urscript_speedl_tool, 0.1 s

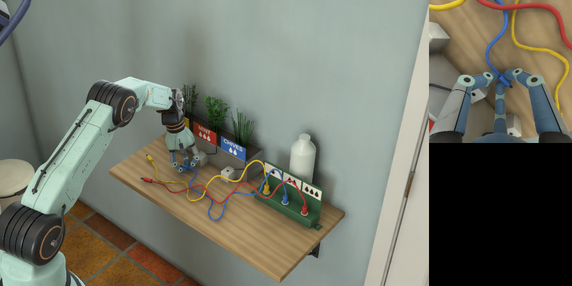R -94 1273 1510, 21 98 -8, -92 22 32, 15, tips 0 -14 146, 15 9 147, -13 7 146. Base. Camera 1290, 0 62 79, 100 0 0

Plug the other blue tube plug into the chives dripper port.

speedl(in_tool([0.000, 0.000, 0.000, 0.00, 0.00, 0.00]), a=5)
rq_move(255)
set_thumb([0.000, 0.000, 0.000])
set_index([0.000, 0.000, 0.000])
set_middle([0.000, 0.000, 0.000])
set_base([0.000, 0.000, 0.00])
